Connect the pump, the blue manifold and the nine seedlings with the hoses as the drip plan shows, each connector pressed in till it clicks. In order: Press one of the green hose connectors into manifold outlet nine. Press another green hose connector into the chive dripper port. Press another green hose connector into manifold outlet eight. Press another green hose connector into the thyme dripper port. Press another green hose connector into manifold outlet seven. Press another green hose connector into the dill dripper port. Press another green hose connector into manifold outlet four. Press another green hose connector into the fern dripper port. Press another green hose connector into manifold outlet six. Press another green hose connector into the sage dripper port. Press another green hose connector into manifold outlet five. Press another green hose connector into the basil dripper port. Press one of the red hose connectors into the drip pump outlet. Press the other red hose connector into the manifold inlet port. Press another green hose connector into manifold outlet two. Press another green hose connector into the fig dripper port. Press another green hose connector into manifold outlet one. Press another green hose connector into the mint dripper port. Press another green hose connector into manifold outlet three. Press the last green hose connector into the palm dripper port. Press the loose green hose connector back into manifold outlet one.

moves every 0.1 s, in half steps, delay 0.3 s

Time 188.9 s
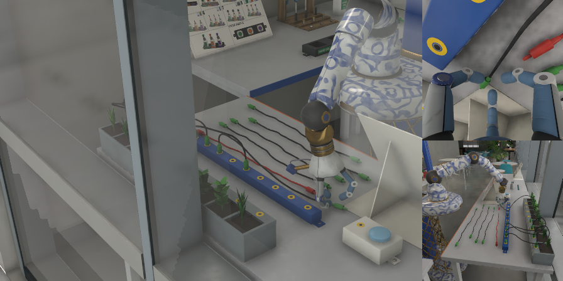C528 R567754625520598491558495581031t500476632i521512632m480511632e593641682

R498508499t500503501i499499503m503499501
R499508497t500503501i499499503m504498500
R499508497t500503501m504497500
R499508497t500503501i499498503m504497500
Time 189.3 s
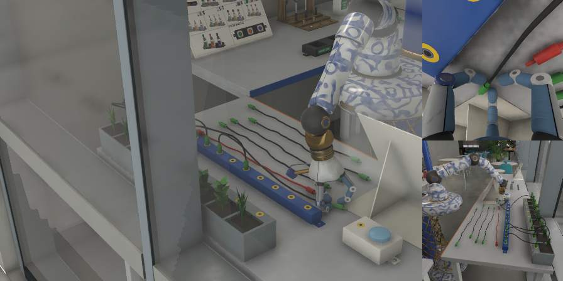C528 R567756625519598491558496581023t500480632i516510630m483509633e593643680

R497508497t500503501i499498502m504498500
Rt500503501i499498502m501500500
R499508497t500498501i499498502
Ri499498502m499500500
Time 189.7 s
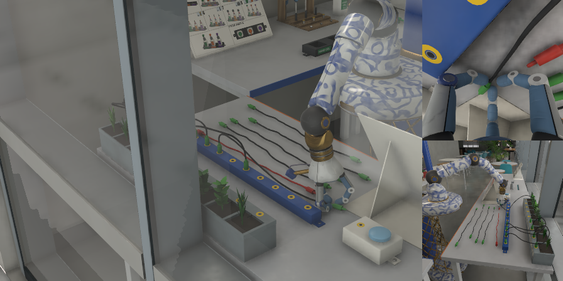C528 R566756624519598491559496581014t500484632i513509630m487507633e593644680

R499508497i499498502
Ri499498502
Ri499498502
Ri499498503
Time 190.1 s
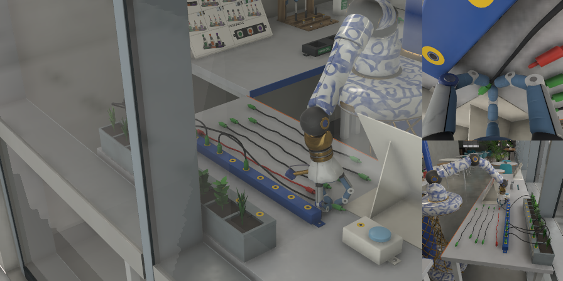C528 R566756624519598491558496581011t500485631i509507630m488508633e592644680

Ri499498502
Ri498498502
Ri498498502
R500504500i498498502
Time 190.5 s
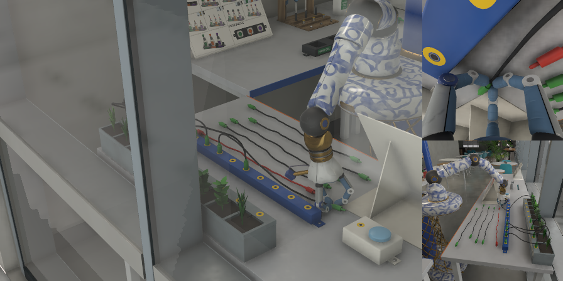C528 R566756623519598491558496581009t500485631i506505631m487508633e592645680

R500500500i498498502
R500496500i497498501
R502490501i497497501
R502480501t500504498i496497496m506496496
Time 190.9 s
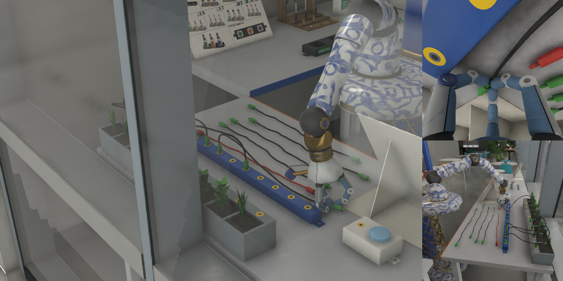C528 R566756623519598491559496581008t500484631i504503631m487508633e592644680

R499472502t500509496i493495492m510494493
R497464505t500507497i495497494m508495495
R495454511500498500500t500504498i497498497m503498498
R484430534497490501500m503498499
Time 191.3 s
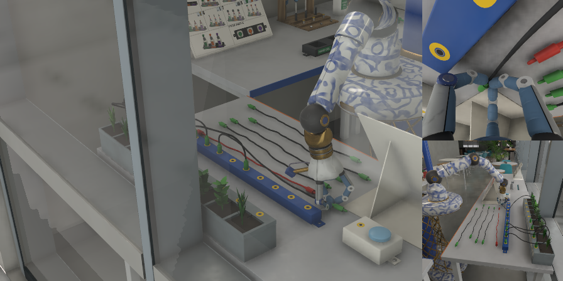C528 R566753623520598491558496581004t500484632i501501632m489506632e593643681

R472408560495482502500
R459402585492472503500
R449406596489462504500
R440412600489456506500
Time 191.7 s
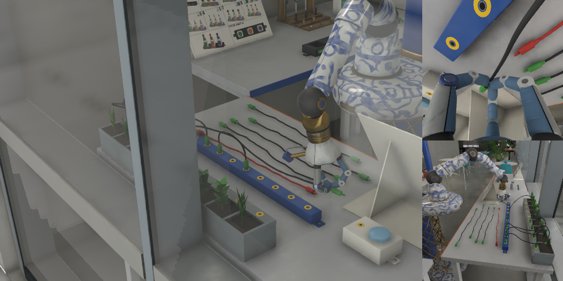C528 R564742628519598490555498584003t500485632i502502632m490506631e593635684

R432416601486456511500
R422422596483458523500
R413426588479458536500
R407434574477460553500
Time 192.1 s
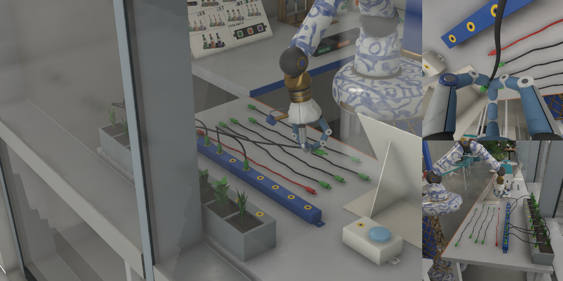C528 R553723647518598487531507595003t500485632i502502632m490506632e590616700

R400442559480464568500
R395446542486468577500
R388450523493470583500
R380452506498474585500
